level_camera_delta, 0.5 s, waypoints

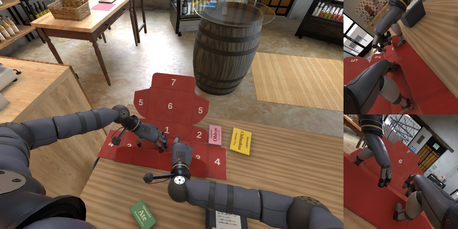R 23 644 337, 3 89 46, 7 -46 88, 29, tips 15 17 107, 16 78 107, 6 44 74, -10 40 66, -21 40 59. L -90 680 384, 4 100 1, -98 3 19, 96, tips 16 12 123, 21 -106 124, 3 -107 125, -13 -107 122, -28 -104 102. Base. Head 20 50. Camera 1495, 0 76 65, 100 0 0

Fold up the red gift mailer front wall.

R494486469504500499501t499498500i500500500r500500499l501500500 L498517499498501502493t496495500i500499500m501499501 B500500500
